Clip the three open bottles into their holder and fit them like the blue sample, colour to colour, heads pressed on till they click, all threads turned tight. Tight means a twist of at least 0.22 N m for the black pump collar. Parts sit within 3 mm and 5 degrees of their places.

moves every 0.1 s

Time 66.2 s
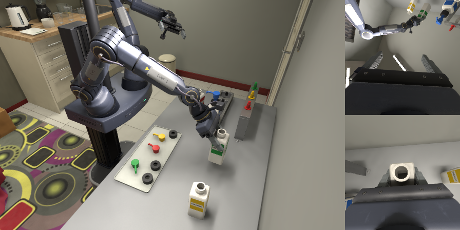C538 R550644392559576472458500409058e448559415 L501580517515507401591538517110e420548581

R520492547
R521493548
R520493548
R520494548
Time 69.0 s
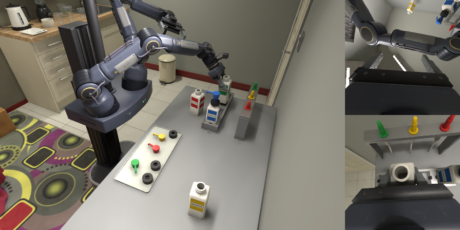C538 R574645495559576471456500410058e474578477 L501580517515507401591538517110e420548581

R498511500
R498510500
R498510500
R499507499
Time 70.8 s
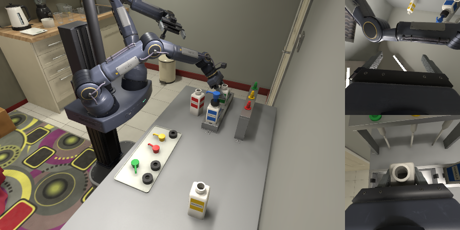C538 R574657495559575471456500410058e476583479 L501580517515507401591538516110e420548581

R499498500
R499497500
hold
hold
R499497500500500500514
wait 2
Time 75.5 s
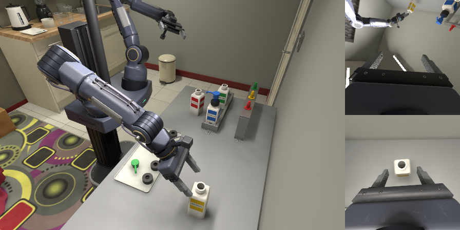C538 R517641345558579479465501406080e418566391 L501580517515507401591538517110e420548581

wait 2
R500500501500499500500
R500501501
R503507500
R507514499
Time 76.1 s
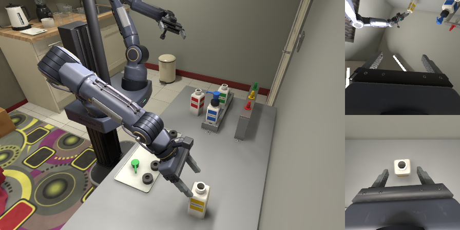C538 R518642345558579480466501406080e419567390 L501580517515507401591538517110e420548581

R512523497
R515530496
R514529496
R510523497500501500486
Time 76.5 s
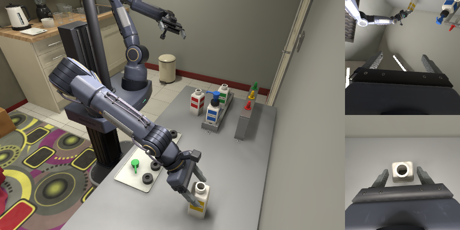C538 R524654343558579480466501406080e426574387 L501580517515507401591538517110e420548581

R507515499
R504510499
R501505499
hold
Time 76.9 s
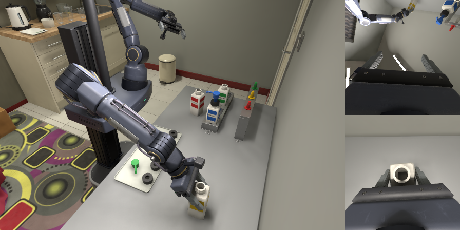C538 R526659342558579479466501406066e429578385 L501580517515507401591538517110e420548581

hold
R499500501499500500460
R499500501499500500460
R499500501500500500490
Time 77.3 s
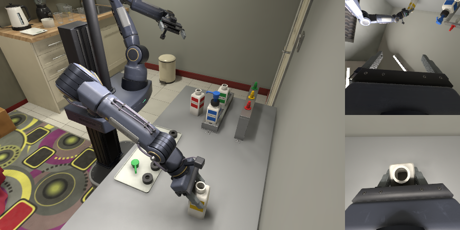C538 R526659342558579479466500406058e429577386 L501580517515507401591538517110e420548581

R499500501500500500490
R500499501500500499490
R501491503
R502482507
R508478521
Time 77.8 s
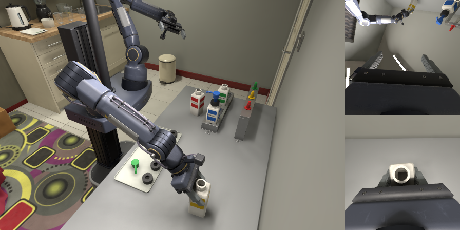C538 R526655343558578479465501406058e429575387 L501580517515507401591538517110e420548581

R515478535
R519479545500501501500
R520481547
R520483547500501500500e514480526
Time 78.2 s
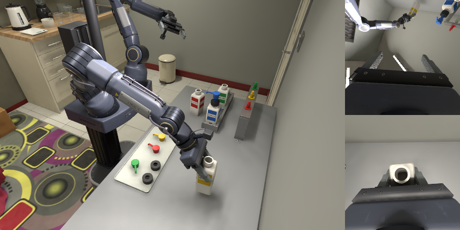C538 R534646361557579478465500406058e434565397 L501580517515507401591538517110e420548581

R520483548e514482527
R520484548500501500500e515484528
R521484549500502500500e515486528
R520484548e514488528
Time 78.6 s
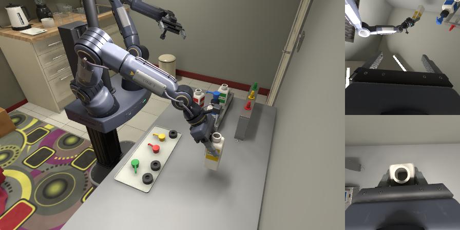C538 R543639381557579477463500407058e440558409 L501580517515507401591538517110e420548581

R520484548500501500500
R519484546
R520484548500501500500
R521483549
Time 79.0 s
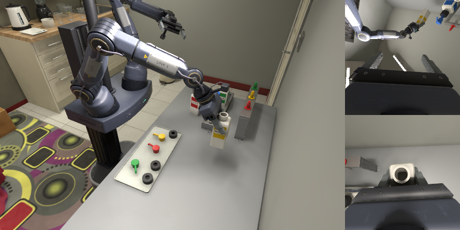C538 R552631402557579476461500408058e447555421 L501580517515507401591538517110e420548581

R521484548500501500500
R520484547
R519484547500501499500
R520483548500501499500
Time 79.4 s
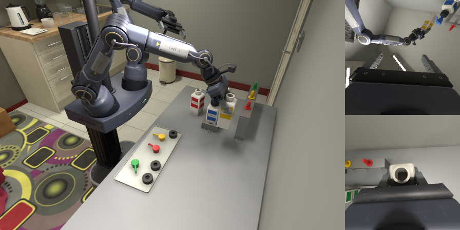C538 R561624423557579476460500408058e453554433 L501580517515507401591538517110e420548581

R520484547500501500500
R520485546500501500500
R519485547500501499500
R517488548500501499500
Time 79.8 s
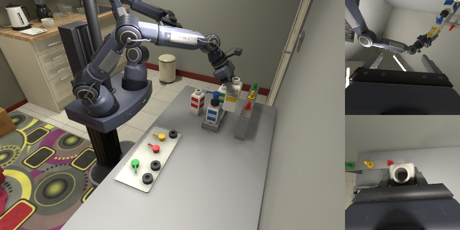C538 R570617443556579474458500409058e461558445 L501580517515507401591538517110e420548581

R515492550500501500500
R509504550500501500500
R502516547
R492529539500501499500e503505519
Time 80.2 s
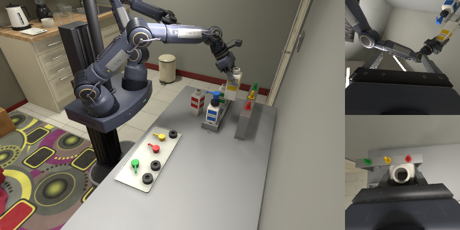C538 R575618465556579473457500410058e467564459 L502580517515507401591538517110e420548581

R484538528e499500513
R479543520e496496512
R478541513
R481534509
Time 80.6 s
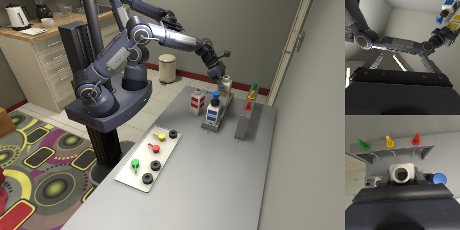C538 R567636475556578473456500410058e466563464 L501580517515507401591538517110e420548581

R487522504
R493511502
hold
hold
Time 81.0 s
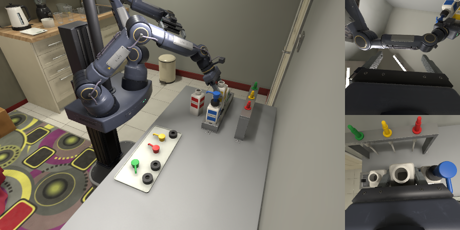C538 R564642476556578473456500410058e465563466 L501580517515507401591538516110e420548581

hold
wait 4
R500506498
R500513498
R500514498
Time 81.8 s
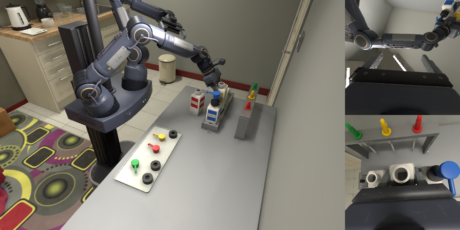C538 R564644476556579473456500410058e466564466 L501580517515507401591538517110e420548581

R499511499
R498510499
R498510499
hold
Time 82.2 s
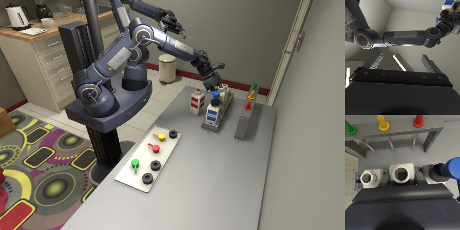C538 R564649476556578473456500410058e467565467 L501580517515507401591538517110e420548581

R499502500
hold
hold
R499507500
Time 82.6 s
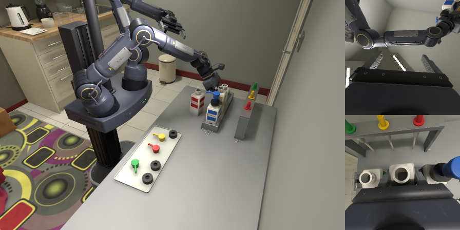C538 R565650476556578473456500410058e467566468 L501580517515507401591538516110e420548581

R499515499
R498520499
R498521500
R499518500
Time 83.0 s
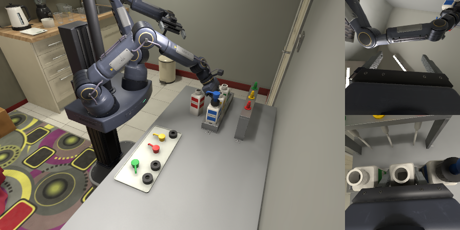C538 R565657476556578473456500410058e470569470 L501580517515507401591538517110e420548581

R499514499
R498515500
R498513499
R498506499
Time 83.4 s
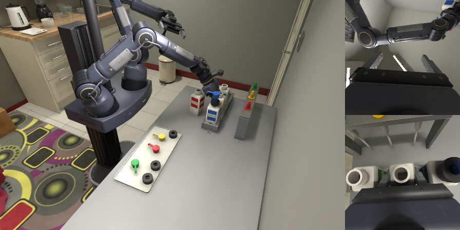C538 R565657476556578473456500410058e470569470 L501580517515507401591538516110e420548581

R498499499
R498497500
hold
hold
hold
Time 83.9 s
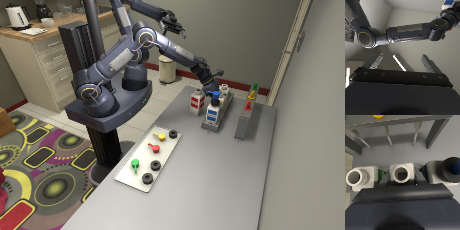C538 R565657476556578473456500410058e469569470 L502580517515507401591538517110e420549581

R498497500500500501514
hold
hold
hold
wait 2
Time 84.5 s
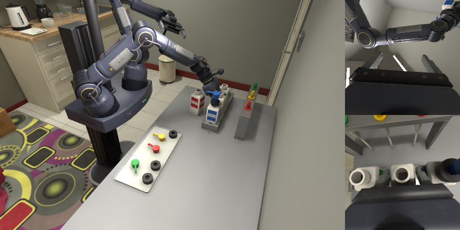C538 R565656476556578473456500410072e469568470 L501580517515507401591538516110e419548581

R498501499 L499502499501500499500
R498492499 L501506496505502495500
R499480499 L503512493509504489470
R499465499 L506520490515507481500
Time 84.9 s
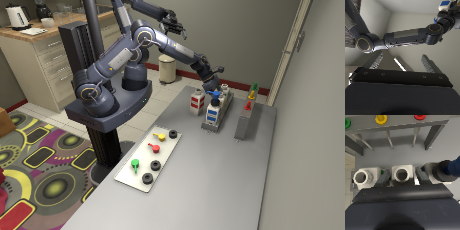C538 R565652476555579473456500410072e468567468 L502582516513513402594529516110e422548581

R498454499 L508525487520510475500
R498447497 L509528486521513472500
R497447493500501500500 L510528486521515472500
R493450485500503500500 L510528486520516472500
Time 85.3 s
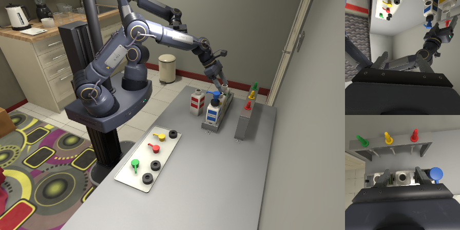C538 R564630474555579473456500410072e462559464 L507594510505538408599488500080e432545581

R488452476500505500500 L511528487520517471500
R483464465500507500500 L511527488519518472500
R480474456500509500500e481484478 L511526488518520472500
R478486451500511500500 L511526487517521472500
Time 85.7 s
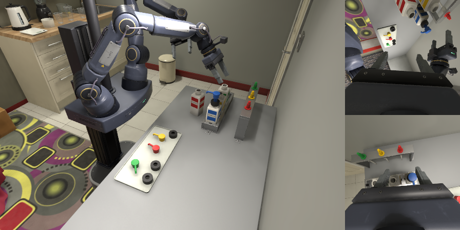C538 R558614461552579468447500415072e454552456 L512605505502561421581453466080e443542579

R476493448500511500500 L511526488517522472500
R475499447500511500500 L511525489517522473500
R475502447499511500500 L511524489517523474500
R475502448499511500500 L512524488517524474500
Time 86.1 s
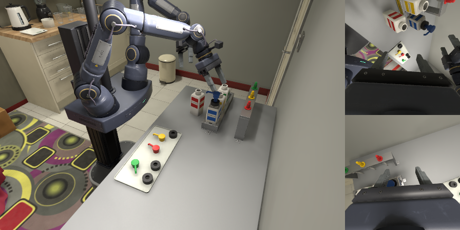C538 R548612438546579459434500425072e446547448 L518616500507578438541441430080e453541575

R475502447500511500500 L512524488516524474500
R475502448500511500500 L512524489516524475500
R475502448500511500500 L512524489517525476500
R476503449500511500500 L513524489517525476500
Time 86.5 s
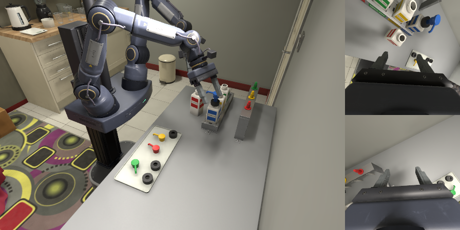C538 R538613415540579452423500436072e440544441 L524627495517587454489456411080e463540569

R475504448500511501500 L513524489516526476500
R476504451500510500500 L513524489516525478500
R477506454500510500500 L512524490516523479500
R483509465500508500500 L509521492512518484500
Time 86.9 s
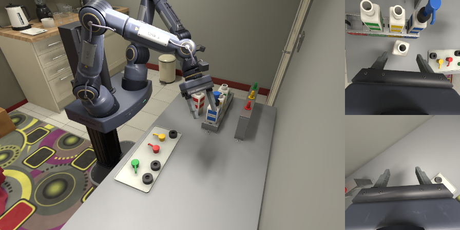C538 R529615394531579447414500449072e436544436 L530637490532589467446488416080e473540560

R489509478499505500500 L505516495508512489500
R494506491 L502510499504506494500
R497502498
R499500500500500500500
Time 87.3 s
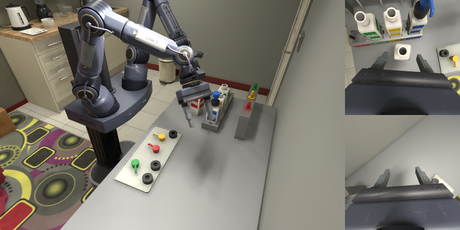C538 R526617388529579445412500453072e436544434 L531641488537587469436500423080e475540556

hold
R499501501
hold
hold
L499501501
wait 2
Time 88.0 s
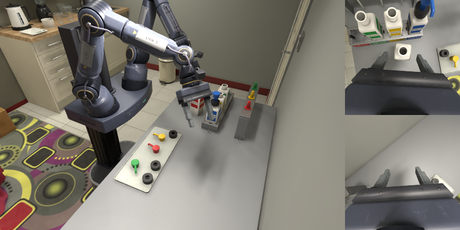C538 R526617388529579445412500453072e437544434 L531641489537587469437500423080e475540556

L499501500
hold
L500505499
L501512497
L503520495
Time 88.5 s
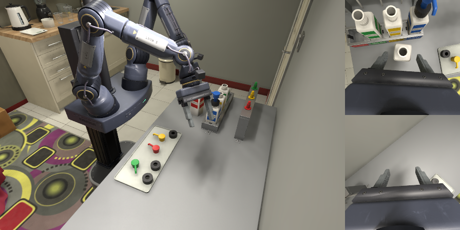C538 R526617388529579445412500453072e437544434 L532645488537587469436500423080e477540554

L506529493
L507532492
L507528493
L505520496500500499485
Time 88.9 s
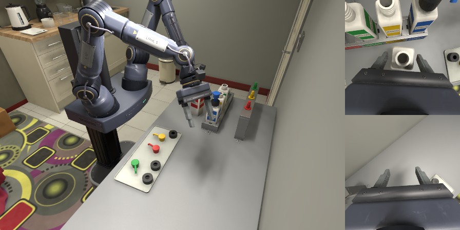C538 R526617388529579445412500453072e437544434 L536657485537588469436500423080e484543541

L502513498
L501507499
hold
hold
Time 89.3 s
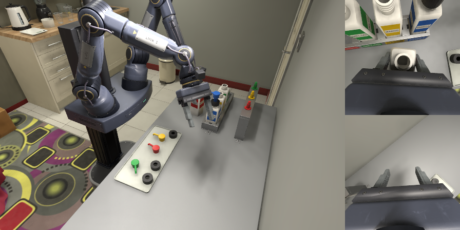C538 R526617388529579445412500453072e436544434 L536659484538587469436500423065e485544535

L499501500500500500460
L498501500500500500460
L499502500500500500490
L499502500500500500490
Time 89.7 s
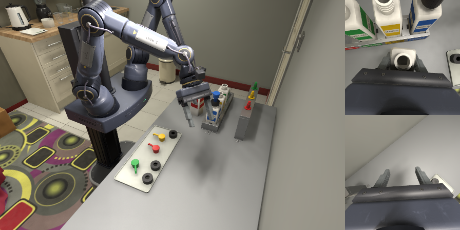C538 R526617388529579445412500453072e436544434 L536659484538587469436500423057e485544535

L499500501500500500490
L499493502500499500500
L501485506
L507481519500497500500
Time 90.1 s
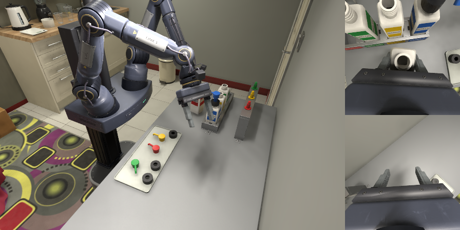C538 R526617388529579445412500453072e437544434 L537655486538587470438500422057e484543540

L514480533500495500500
L517483541500494500500
L519485545500494500500
L521487546500493500500
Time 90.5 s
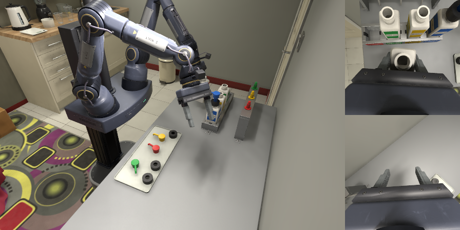C538 R526617388529579445412500453072e436544434 L545647504540588473445500417057e481542557

L524488544500493500500
L530489538500493500500
L537491531500494500500
L544493520500495499500
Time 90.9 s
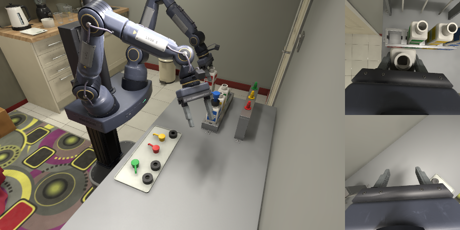C538 R526617388529579445412500453072e437544434 L560643519542588477453500412057e480543564

L547496507500496499500
L546499496
L541501489
L531501488500499499500
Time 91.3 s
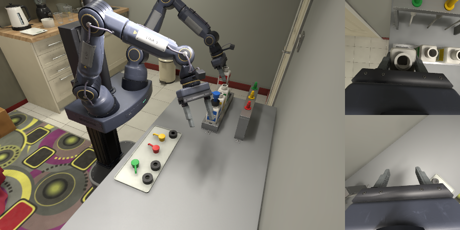C538 R526617388529579445412500453072e437544434 L579642517543588478456500410057e493549561

L520501490
L509500495
L502500498
hold
hold
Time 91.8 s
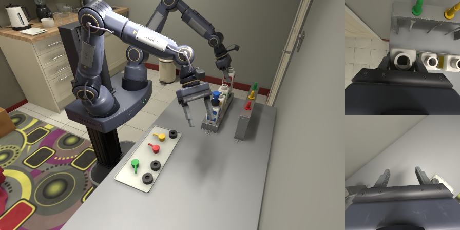C538 R526617388529579445412500453072e436544434 L583643515544587479456500410057e497551558

hold
hold
L498499500
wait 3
L499507499
